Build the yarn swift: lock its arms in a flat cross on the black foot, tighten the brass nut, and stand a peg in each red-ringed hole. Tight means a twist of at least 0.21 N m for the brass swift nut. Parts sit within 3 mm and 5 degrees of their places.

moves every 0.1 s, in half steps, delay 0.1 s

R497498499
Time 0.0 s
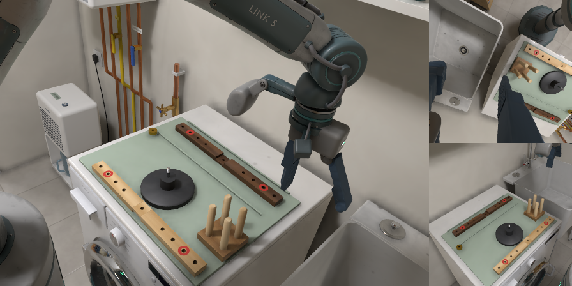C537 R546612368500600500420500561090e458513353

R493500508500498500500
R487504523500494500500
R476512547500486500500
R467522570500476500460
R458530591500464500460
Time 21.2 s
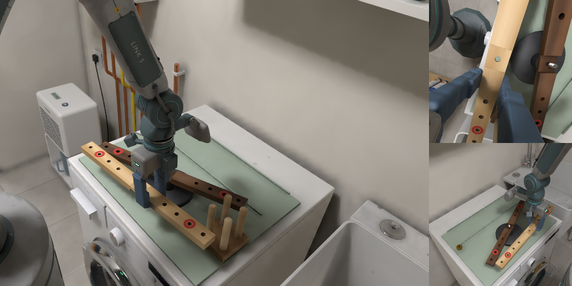C537 R481656398500600499565500576035e443508372

R500470509501536502500
R502466520500556500500
R501472527500568500500
R504478532500574500500
R505484529500576500500
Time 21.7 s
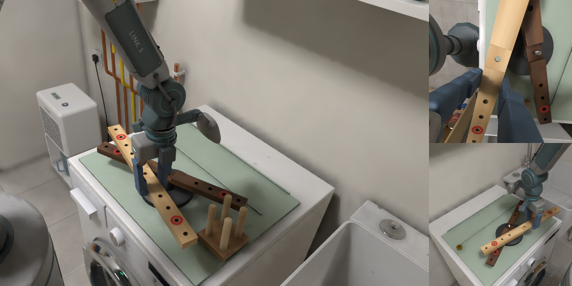C537 R482651402500600500588500547035e439506371

R503490530500576500500
R504496532502574499500
R505504534502572499500
R504512532502568499500
R501520522500548500500
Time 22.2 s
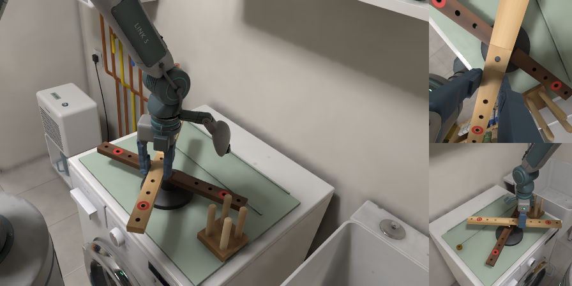C537 R484649409500600500599500488035e440508375

R499524510500526500500
R498518501
hold
R499496498502500499500
hold
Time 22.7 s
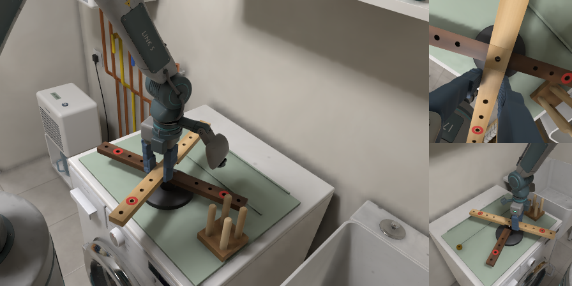C537 R484655413500600500591500459035e443511379

R497496499
R497498499500502500500
hold
R497496499
hold
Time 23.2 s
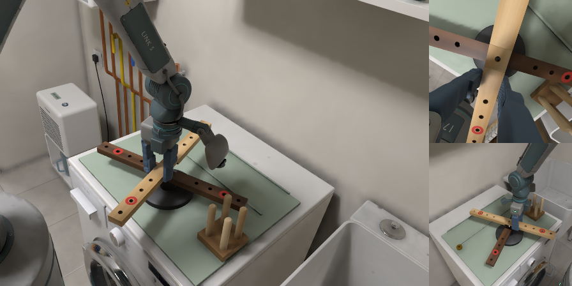C537 R484655413500600500591500458035e443511379

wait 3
R497500499
R497504499
R497506499
R497506499
R497506499
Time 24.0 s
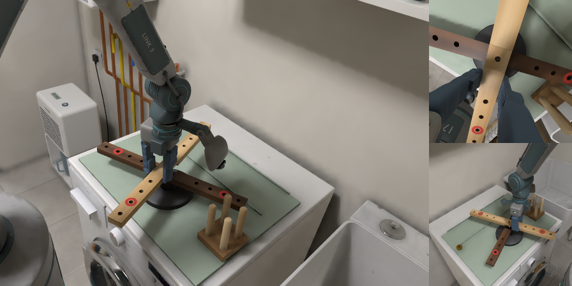C537 R484656413500600500591500458035e444511379

R497506499
R498504501
R500504500
R499506498
R499508498
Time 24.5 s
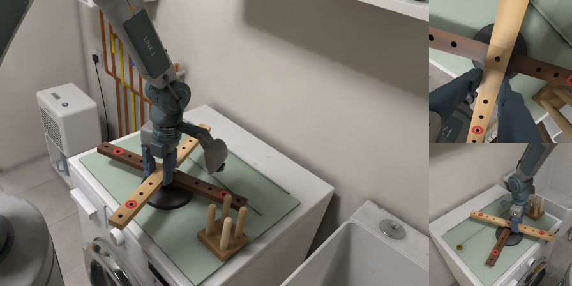C537 R484658413500600500591500458035e445512380

R497508499
R497508499
R497508499
R497508499
R497506499
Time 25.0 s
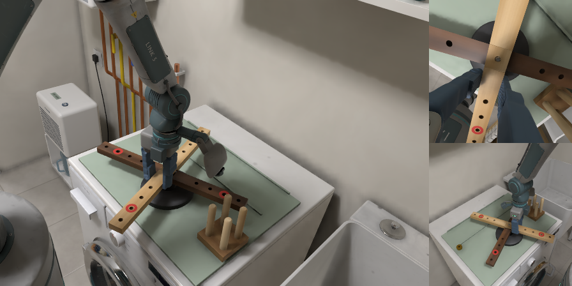C537 R484661413500600500591500458035e447514382

R497506499
R499508498
R497496499
hold
hold
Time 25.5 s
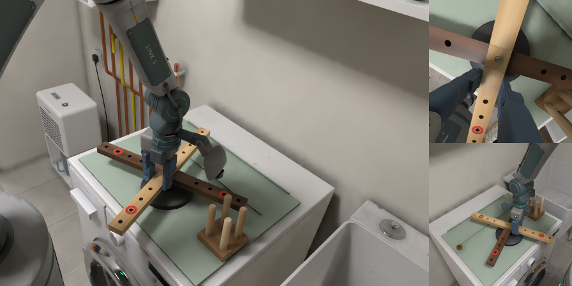C537 R484662413500600500590500457035e447515382

hold
hold
hold
R499496498
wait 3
R499498498502498499500
R501498497
hold
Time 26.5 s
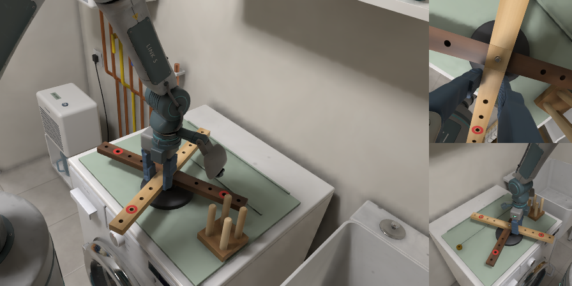C537 R484662413500600500591500458035e447515382

hold
R498498501
hold
hold
R496496497
hold
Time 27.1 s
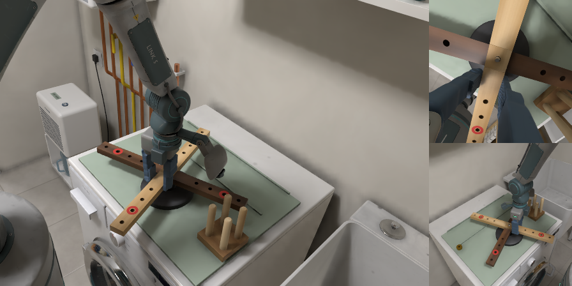C537 R484662413500600500591500458035e447515382

R499496498
R500498500
R500502500
R497506499
R499508498
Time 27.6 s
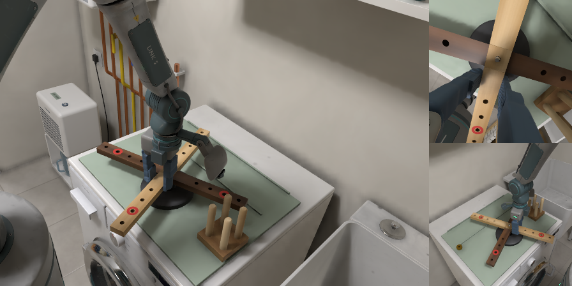C537 R484663413500600500591500459035e448515382

R499508498
R499506498
R497508499
R499496498500500500500
hold
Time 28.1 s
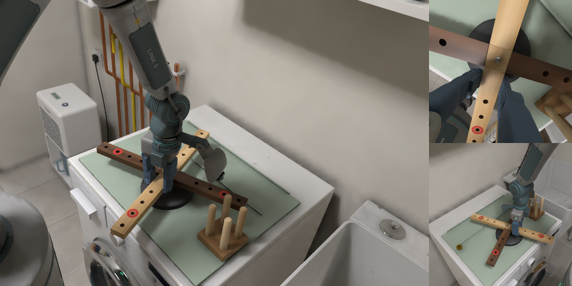C537 R484664413501600501591500459035e449516383

hold
hold
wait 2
R502496499500490500500
R506496499500480500500
R511498499500472500500
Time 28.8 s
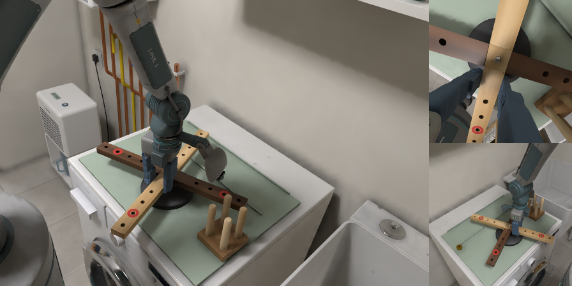C537 R485664413500600500592500461035e449516383

R512498501502472499500
R510496501502470499500
R510496501500470500500
R510496501500472500500
R508498502500476500500
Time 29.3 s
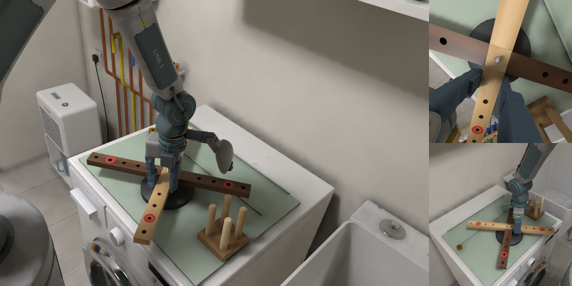C537 R488664413500600500599500487035e450517383

R505498502502486499500
hold
hold
R497498499500500500510
R497498499500500500508
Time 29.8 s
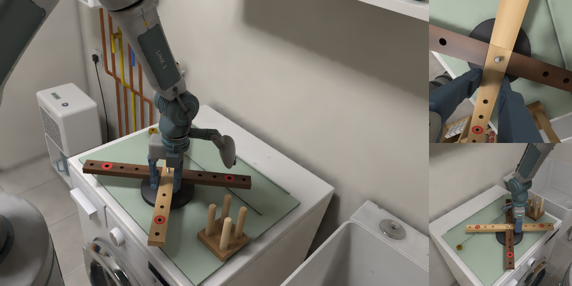C537 R489664414500600500600500498035e451517383

hold
R499498498500500500500
hold
hold
hold
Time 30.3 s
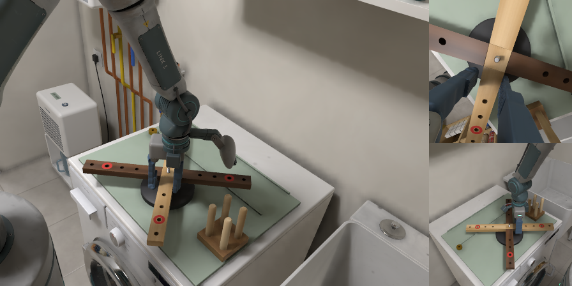C537 R489664414500600500600500498043e451517383

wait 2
R500494500
R504490500
R504476500
R498462501500498500500
R491448514500484500500
R485444531500466500500
